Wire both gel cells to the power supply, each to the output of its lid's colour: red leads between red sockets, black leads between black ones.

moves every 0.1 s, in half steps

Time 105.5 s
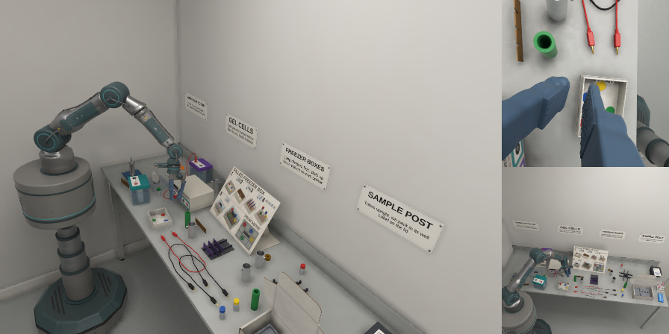C527 R417729594500595470406490469019e350599615

B499485500
B498476500
R499498496500500500500 B498467500
B498460500
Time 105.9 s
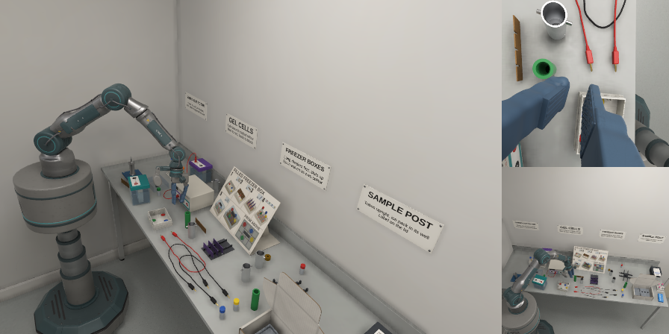C527 R422729586500595470406490469019e355600607

R498498499 B498454500
B497448500
B497442499
B497437499
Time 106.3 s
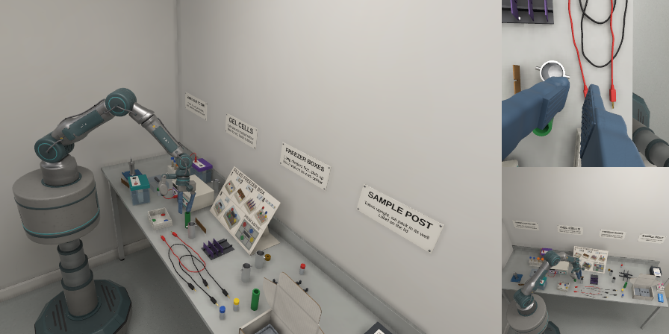C527 R434729567500595470406490469019e366600588

B497434500
B496431500
B496429499
B496429499
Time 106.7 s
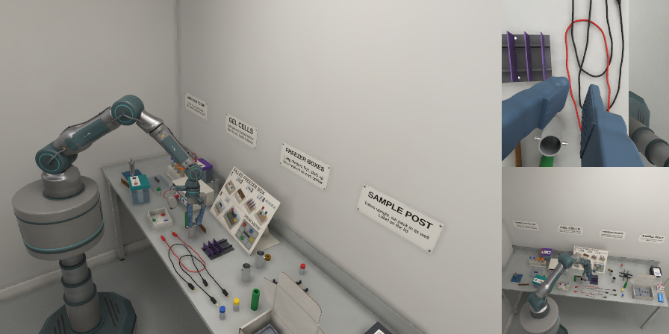C527 R449729542499595470405490469019e382599563

B496429500
B496430500
B496433500
B497437499
